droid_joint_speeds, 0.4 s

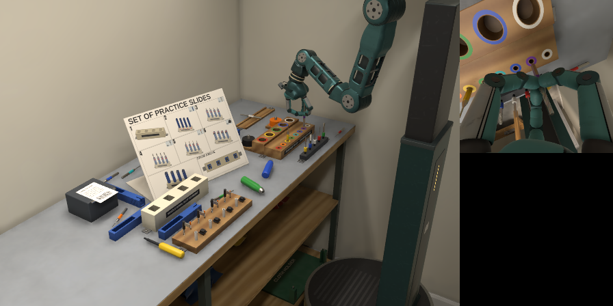R joints 15 6 113 19 -104 131, 391 -84 100, -20 -20 -96, -73 -62 29, 3, tips 0 -3 139, 11 6 137, -12 7 137. Torso joints 804. Base. Camera -468 1647 922, 51 -72 -46, -82 -57 -2

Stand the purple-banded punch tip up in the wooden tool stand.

[0.03, -0.06, -0.01, 0.04, 0.12, -0.06, 1.00, 0.000, 0.000, 0.000, 0.000, 0.000, 0.000, 0.000, 0.000, -0.003, 0.000, 0.000, 0.000, 0.000]
